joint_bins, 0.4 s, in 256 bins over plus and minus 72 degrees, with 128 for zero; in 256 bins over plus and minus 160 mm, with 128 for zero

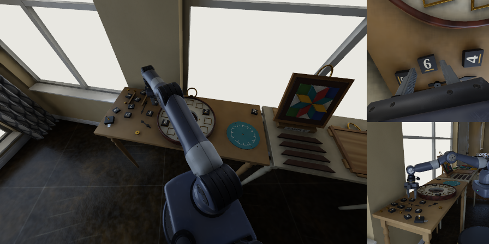R joints -9 83 17 0 80 -57, 736 114 38, 0 0 -100, -91 41 0, 54. Torso joints 516. Base. Camera 11 131 734, 56 -18 -81, -30 -95 0

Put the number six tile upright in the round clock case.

128 132 125 128 127 129 125 128 128 128 128
